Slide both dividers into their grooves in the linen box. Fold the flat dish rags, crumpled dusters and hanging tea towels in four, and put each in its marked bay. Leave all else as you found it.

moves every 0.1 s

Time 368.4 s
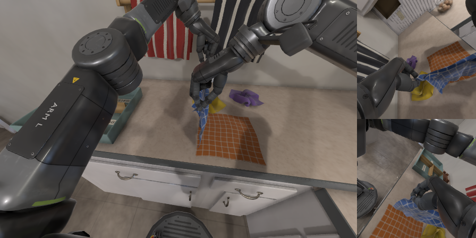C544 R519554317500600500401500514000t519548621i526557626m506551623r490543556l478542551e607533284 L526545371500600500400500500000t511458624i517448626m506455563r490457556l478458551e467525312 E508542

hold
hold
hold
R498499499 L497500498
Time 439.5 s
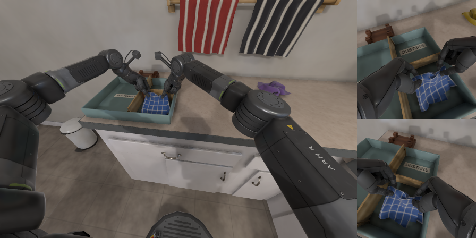C544 R481591384449585484514526596000t515539624i517555625m507545563r490543556l478542551e551554306 L460591387540587471486474404000t518460623i519444624m506455563r490457556l478458551e402547307 E508542

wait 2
Rt503518493i503482493
R501499499t503517493i503483493 L500498500
Rt502512495i502488495m500500502r500499502l500499501 L500498500t500484494i501515494
R500498499t501503499i500497499m500499507r500499503l501499503 L500498501t499485494
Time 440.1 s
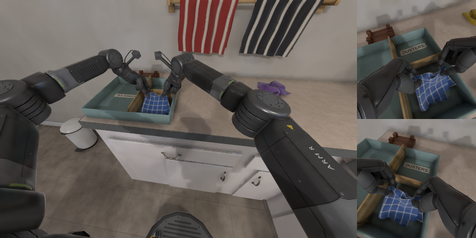C544 R481591385449585484514526596000t516539624i518554625m507545563r490543556l478541551e551554306 L460591388540587471486474404000t518460623i519444624m506455563r490457556l478458551e402547307 E508542

R501498500t500495500i498505500m500500508r500498508l501498507 Lt499490496i500510496m500501502r500501502l500501501
R501498501t500495501m500499508r500499505l500499505 L501498501t498501500i498501500m500500506r500504504l501502505
R501498501t500491501i498510501m499500506l500499503 L501498502t497509501i497494501m500501510r500502508
R501498501t500496501i499505501r500500502l500500502 L501497502i498493501r500501507l501502507
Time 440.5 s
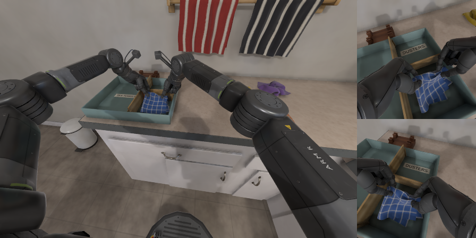C544 R480591386449585484514526596003t515533624i516560625m507543573r490541563l478539557e550553306 L460590389540587471486474404000t516462623i517443624m506456568r490460560l479460555e403547308 E508542

R502498502501500501500t500494500i499506500 L502497502t498512501i498490501r500500505l500501504
R502497502t500499500i500501500r500500502 L502497502t499505501i499496501m500500502
R502497502t500494500i500506500r500500502l500500501 L502497502t500506500i499494500r500500501l500500501
R502496502t500499500i500502500 L501497502t501502500i500498500r500500501
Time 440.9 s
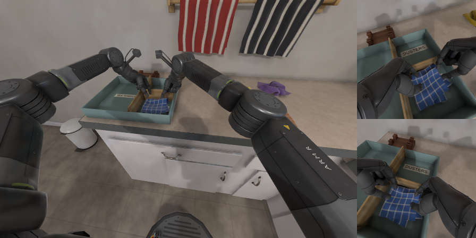C544 R481590387448584485513525596011t515529625i516565626m506544575r490541565l478539559e548553305 L460590390540587471486474404012t515472624i515435626m507456574r490460565l479461559e404547309 E508542

R501495501t500494500i500506500r500499501 L501495502t501505500i500495500
R501492500i499504500l501500501 L501492501501500500500
R501486500502500499500 L501485500502500500500t500503500
R502480499504500499500 L502480499504500500500
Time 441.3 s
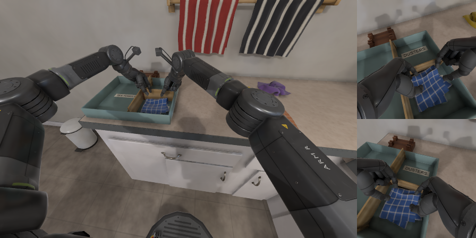C544 R481588388448584485514525596018t515524625i515570626m506544574r490540566l479539559e546552305 L460588391540587471486475404018t515476624i515430626m507456574r490460566l479461559e405547309 E508542

R501479498 L501479499504500500500
R502482498503500500500e501488499 L501483499503500500500
R501489498 L501489499
hold
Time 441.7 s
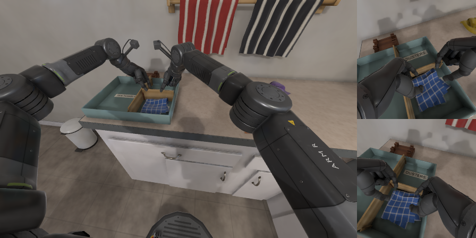C544 R481581388449585489514521597019t515523625i515570626m506544574r490540566l479539560e548548305 L460581391540588475486479403019t515477624i515430626m507456574r490460566l479461559e405544309 E508542

hold
hold
L501498498 B501498500
B504492500
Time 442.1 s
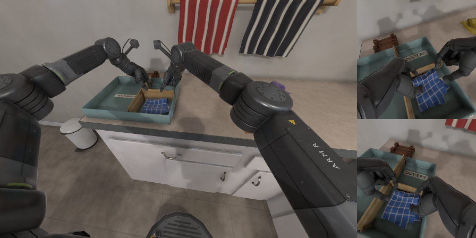C544 R481581388449585489514521597019t515523625i515570626m506544574r490540566l479539560e548548305 L460581391540588475486479403019t515477624i515430626m507456574r490460566l479461559e405544309 E508542

B507482500
R505499499 B511472500
B515463500
B519456500
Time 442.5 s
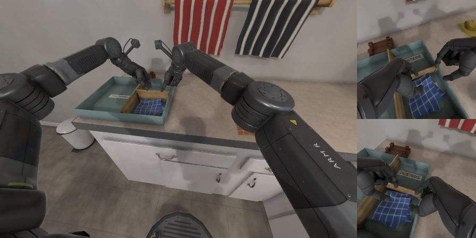C544 R482581389449585489514521597019t515523625i515570626m506544574r490540566l479539560e550548305 L461581392541588475486479403019t515477624i515430626m507456574r490460566l479461559e407544309 E508542

B522449500
B524443500
B525439500
B526437501
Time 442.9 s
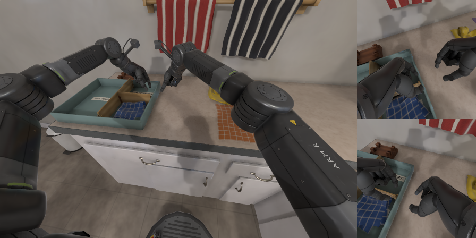C544 R482581388449585489514521597019t515523625i515570626m506544574r490540566l479539560e549548305 L461581391540588475486479403019t515477624i515430626m507456574r490460566l479461559e406544309 E508542

B527436500
B527436500
B526439500
B524442500
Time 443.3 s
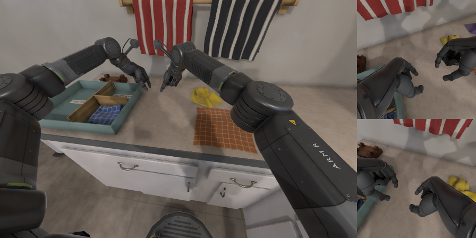C544 R481581388449585489514521597019t515523625i515570626m506544574r490540566l479539560e551548306 L460581391540588475486479403019t515477624i515430626m507456574r490460566l479461559e407544309 E508542

B522446500
B520453500
B517461500
B513468500
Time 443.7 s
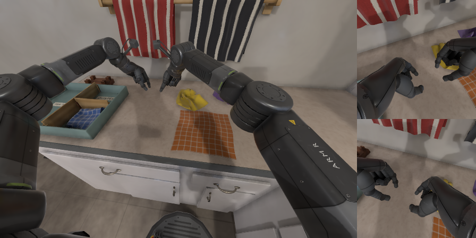C544 R480581388449585489513521597019t515523625i515570626m506544574r490540566l479539560e547548305 L460581391540588475486479403019t515477624i515430626m507456574r490460566l479461559e403544308 E508542

B509477500
B506487500
hold
hold
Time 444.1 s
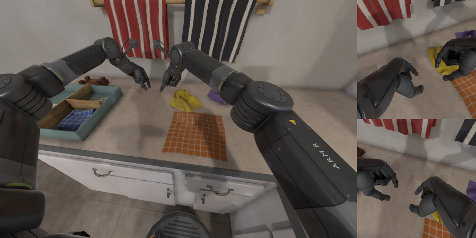C544 R480581388449585489513521597019t515523625i515570626m506544574r490540566l479539560e547548305 L460581391540588475486479403019t515477624i515430626m507456574r490460566l479461559e403544308 E508542

hold
hold
hold
hold
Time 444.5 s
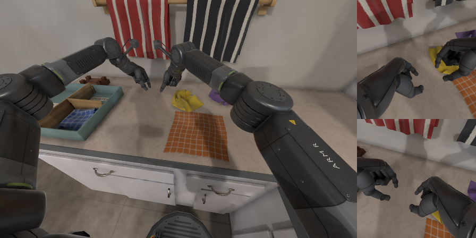C544 R481581388449585489514521597019t515523625i515570626m506544574r490540566l479539560e549548305 L460581391541588475486479403019t515477624i515430626m507456574r490460566l479461559e405544309 E508542

hold
hold
hold
hold
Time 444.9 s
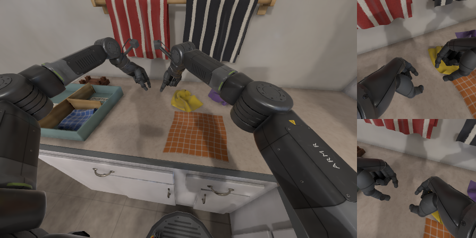C544 R481581388449585489514521597019t515523625i515570626m506544574r490540566l479539560e548548305 L460581391540588475486479403019t515477624i515430626m507456574r490460566l479461559e405544308 E508542

hold
R508498492500497499500t500499500i500501500 L503498498501503501500t500501500i500499500
R515497485501495498500i500502500 L505497498501505502500t500502500i500498500
R524497478501491497500t500498500i500503500 L508497498502509503500i500497500
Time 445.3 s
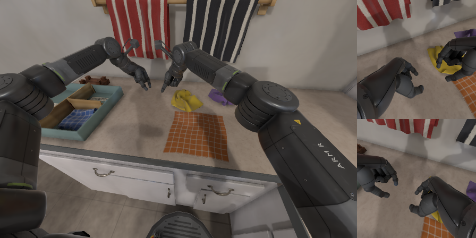C544 R483581386451586488511520597020t515523625i515571626m506544574r490540566l479539560e554548305 L461581391539589474483479404020t515478624i515429626m507456574r490460566l479461559e406544309 E508542

R530497472502489496500i500502500 L511496498503511504500t500502500
R534496467502486495500t500496500i500503500 L512497497504514505500t500503500i500497500
R534496465502485495500t500498500i500501500 L513496496504515505500
R532497465502484495500t500496500i500504500e544500491 L514497496504515505500t500504500i500497500
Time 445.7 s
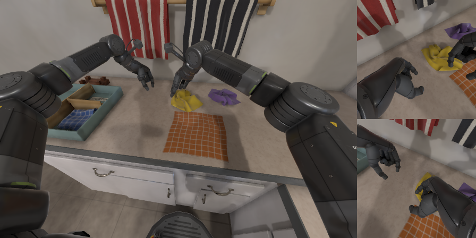C544 R495580375458589483496517598024t515520625i515574626m506544574r490540566l479539560e573548304 L464580391529592472468482407024t515480624i515426626m507456574r490460566l479461559e409544311 E508542

R530498465502484495500t500498500i500502500e541500489 L515497496504515504500t500502500
R526498467502485495500t500495500i500504500e534499489 L515498496504515504500t500504500i500496500
R523498468502485496500t500498500i499501500 L516498495505515503500t500502500i500498500
R518498469503484496500t500497500i499503500 L517498495505515503500t500503500i500497500
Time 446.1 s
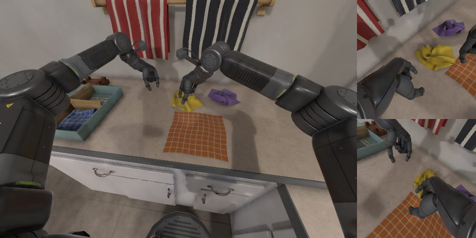C544 R505580362468592479477514596030t515516625i515577626m506544574r490540566l479539560e587549300 L469580390518595473451485414030t515484624i515422626m506456574r490460566l479461559e414544313 E508542

R515500470503484496500i500502500 L518500494505515502500
R513499471504485497500 L520499494504515501500
R512500471504485497500 L520499493505515501500
R511501471504485497500 L522499492505515501500
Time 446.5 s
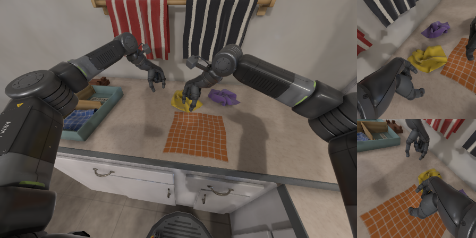C544 R511581351477595478459511590032t515515625i515579626m506544574r490540566l479539560e596550296 L476581388511596476435489425032t515485624i515421626m506456574r490460566l479461559e417545315 E508542

R510501471504484496500 L523500491505516501500
R510502471504485497500 L523501490504516501500
R510503472504485497500 L524502490504516501500
R509504473504485497500e515502490 L525502489504515501500e513500504
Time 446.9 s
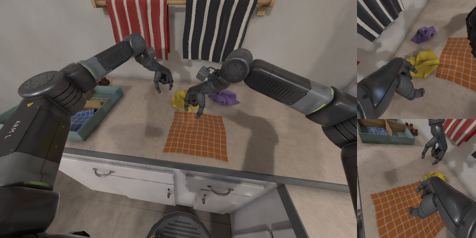C544 R515582341485597480442508581032t515515625i515579626m506544574r490540566l479539560e603552292 L484581385505598480421492440032t515485624i515421626m506456574r490460566l479461559e422546317 E508542

R507504473504484497500 L526502489505516500500e513500504
R506504474504484497500 L526502489505516500500
R505505475504485498500 L526502488504516500500
R504505477505485498500 L527503488504515500500
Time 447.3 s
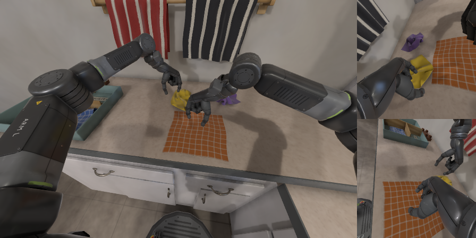C544 R517583331493598484426506567032t515515625i515579626m506544574r490540566l479539560e607553288 L494582381501599485410494458032t515485624i515421626m506456574r490460566l479461559e427546318 E508542

R503506478505485498500 L527504488504515500500
R501506479505485498500 L527504488504516500500
R500507480504485499500 L527504488504516500500
R498508482504484499500 L528506487504517499500
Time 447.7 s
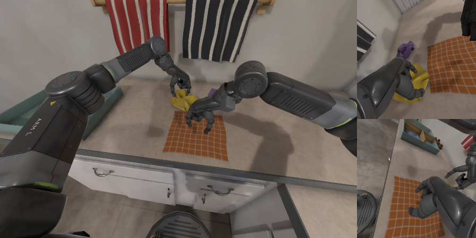C544 R518586323498599490414504552032t515515625i515579626m506544574r490540566l479539560e610555286 L505584377498600491403496478032t515485624i515421626m506456574r490460566l479461559e434548320 E508542

R498508483505483500500 L530508486504517499500e522505503
R497510483505482500500 L533512485504519499500e525506502
R497512483505482500500 L535516484504519498500e528509503
R498516485505483500500 L533521484504518498500
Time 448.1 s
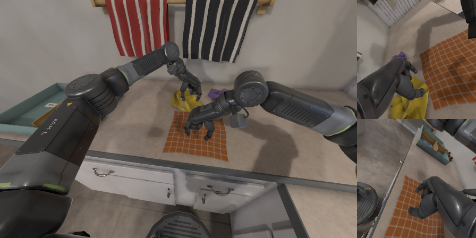C544 R518591317500600496405501530032t515515625i515579626m506544574r490540566l479539560e611559286 L517589372498600497400498502032t515485624i515421626m506456574r490460566l479461559e443551321 E508542

R498517489504486500500 L528522486503515498500
R498522493502491500500 L519526491502509499500
R498524496 L511527495501504499500
R499525498e502511497 L504526498
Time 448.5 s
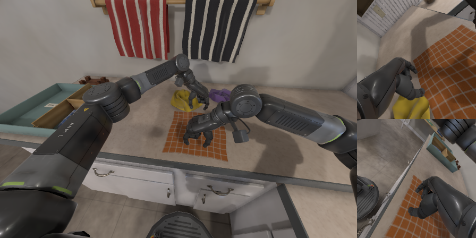C544 R517599315500600500401500517032t515515625i515579626m506544574r490540566l479539560e611565285 L526599369499600500401499516032t515485624i515421626m506456574r490460566l479461559e449557322 E508542

R499522499 L501523498
R499514499 L499513498
L499505499500500500500
hold
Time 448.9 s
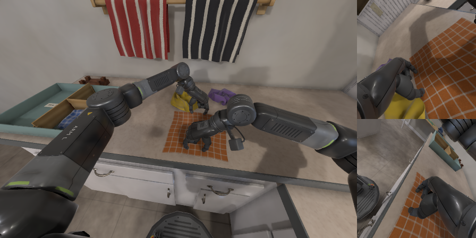C544 R517605314500600499401500517032t515515625i515579626m506544574r490540566l479539560e612567284 L526605369499600500401499516032t515485624i515421626m506456574r490460566l479461559e449560322 E508542

hold
hold
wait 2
R498499500 L498499498
hold
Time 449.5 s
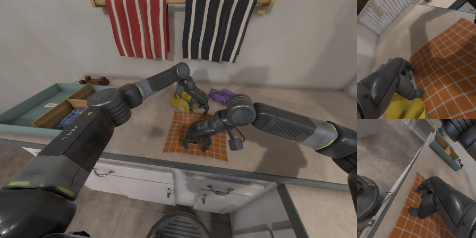C544 R517605315500600500401500517032t515515625i515579626m506544574r490540566l479539560e612567284 L526605369499600500401499516032t515485624i515421626m506456574r490460566l479461559e449560322 E508542

L498499499
hold
R499499499501499500500
hold
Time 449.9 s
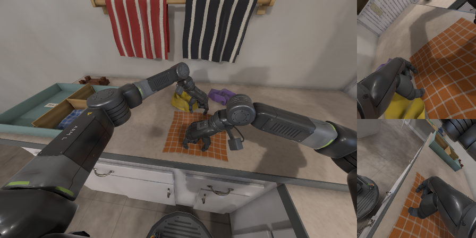C544 R517605315500600500401500517032t515515625i515579626m506544574r490540566l479539560e612567284 L526605369499600500401499516032t515485624i515421626m506456574r490460566l479461559e449560322 E508542

R499500499
R499501499 L499500499
R499503499 L499502499
R499503499 L499503499
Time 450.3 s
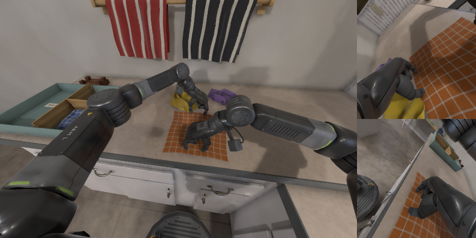C544 R517606315500600500401500516032t515515625i515579626m506544574r490540566l479539560e612568284 L526606369499600500401499516032t515485624i515421626m506456574r490460566l479461559e449561322 E508542

R499503499 L499503499
R499502499 L499503499
R500503499 L499503498
R500503499 L499503498
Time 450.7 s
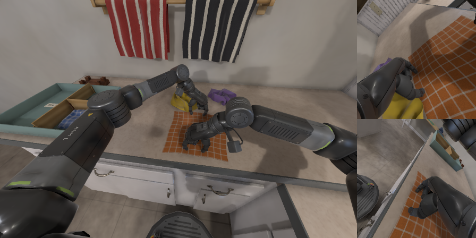C544 R517608315500600500401500516032t515515625i515579626m506544574r490540566l479539560e612568284 L526608369499600500401499516032t515485624i515421626m506456574r490460566l479461559e449562322 E508542

R500503499 L499503499
R499503499 L499503499
hold
hold
R500503499t501500500 L499503500
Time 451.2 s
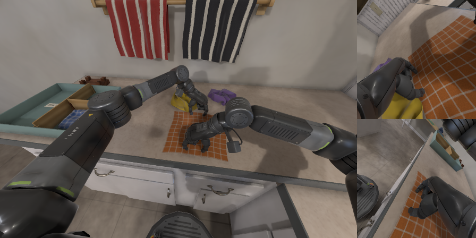C544 R517608315500600501401500516032t515514624i515579626m506544574r490540566l479539560e612569284 L526608369500600500401500516032t515486624i515421626m506456574r490460566l479461559e449562322 E508542

hold
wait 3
R500502499i499501499
Rt501503500i500497500 Lt500496500i500503500
Rt501512499i501488499m500500498r500500498l500500498 Lt501488499i501511499m500500498r500500498l500500498
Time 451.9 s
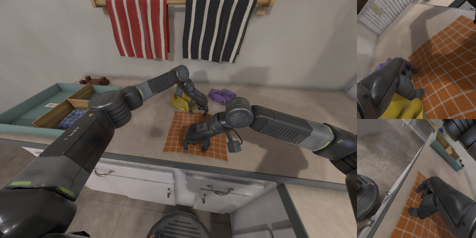C544 R517608315500600500401500516032t515515624i515578625m506544574r490540566l479539560e612569284 L526608369500600500401500516031t515485624i515421626m506456574r490460566l479461559e449562322 E508542

Rt501520497i502480497m501500497r500500497 Lt501481497i501518497m500500497r500500497l501500497
Rt501522496i502479496l501500497 Lt501481497i501519497m500500497
R499502499t501517496i501485496m500500497r500500497l501500497 Lt501486497i501514497m500500497r500500497l501499497
Rt501506499i500496499m500500497r500500497 Lt500495500i500504500m500500497r500500497
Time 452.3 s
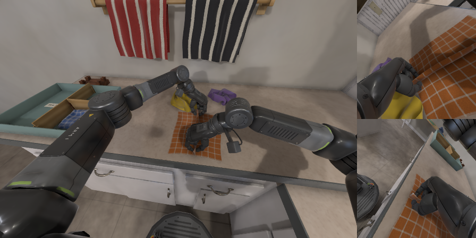C544 R517608315500600500401500516000t516536621i517557622m507544571r490540563l479539557e612569284 L526608369499600500401500516003t516466621i516440623m507456570r490460563l479461556e449562322 E508542

R499501498t500498502i499502502m500500497l500500498 Lt500500501i500499501m500500497l500500498
R499501498t500495503i499505503m500500497r500500497l500500498 L499501498t499503502i499496502m500500497r500500497l500500498
Rt500494502m500500497l500500498 Lm500500497
R500503499t500495502m500500497r500501498l500501498 L499503499t499503502r500499499l500499499
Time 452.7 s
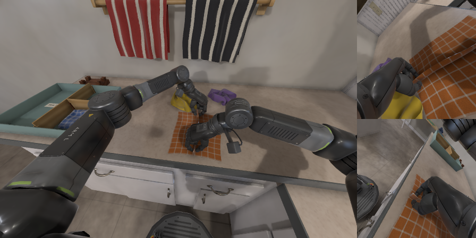C544 R517608315500600501401500516000t515536622i516558623m507544567r490540559l479539554e612569284 L526608369500600500401500516002t516465622i516440623m507456566r490460559l479460553e449562322 E508542

Rm500500499r499502500l500501500 Lm500500501l500499501
Rt500496502i499504502m500500502r499501502l500501501 Lt499504501i499497501m500500503r499499502l500500502
R500503500t500495502m500500502r500500502l500500502 Li499497501m500500502
Rt500491502i499508502m500499503r500500503 Lt499508501i499494501m500500502r500500503l500501502
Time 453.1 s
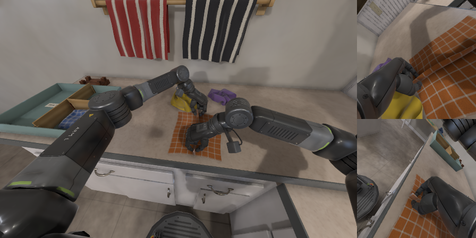C544 R517608315500600501401500516001t515535623i516558624m507544568r490541561l478540555e612569285 L526608369500600500401500516003t515466623i516439624m507456568r490459561l479460555e449562322 E508542

R500503500t500488502i499512502m500498504r500501504l500500502 L499503500t499512502i499490502m499499504r500501505l500501504
R500503499t500487501i499513501m500498504r500500504l500500502 Lt500512502i500489502l500501504
R500503499t500488501i499513501m500499503r500500502 Lt500511501i499490501r500500502l501501502
R500503499t500489501i499511501m500500502r500500502l500500502 L499503499t500509501i499491501m500500502r500500501l501500501
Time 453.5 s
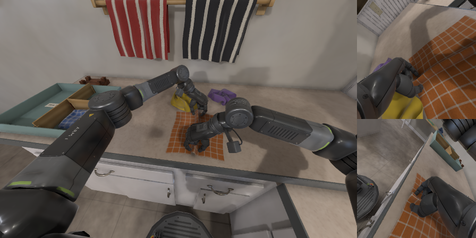C544 R517608315500600501401500516016t515525623i515569625m507542572r490541564l478540557e612569284 L526608369500600500401500516018t515476624i516431625m506455572r490460565l479461559e449562322 E508542

R500502499t500491501i499509500m500501501r500499501 Lt500508500
Rt500492501i499507500m500501501 Lt500507501i499494501
Rt500503500i500499500m500502501r500499501l501499502 Lt500497500i500501500m500501501
Rt501513498i501487498m500501499r500500499l501499500 L499503499t501487498i501509498m500501500r500500499l500500499
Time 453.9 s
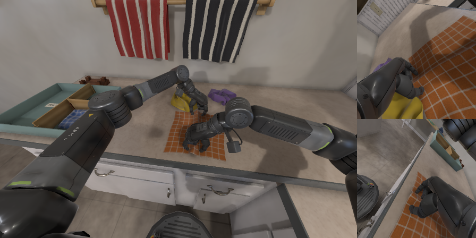C544 R517608315500600500401500516023t514521624i515574625m507543573r490540566l479540559e612569284 L526608369500600500401500516023t515480625i515428625m506456573r490460566l479461559e449562322 E508542

Rt502521496i503479496m500500497r500500497l501500498 Lt501478496i502517496m500500497r500500497l500500497
Rt502522495i503479495 L499502499t502476494i503520494m500500497
Rt502515496i502486496m500500497r500500497l501500497 Lm500500497r500500497
Rt501509498i501492498m500500497r500500497l500500498 L499501499i501508498m500500497r500500497l501499497
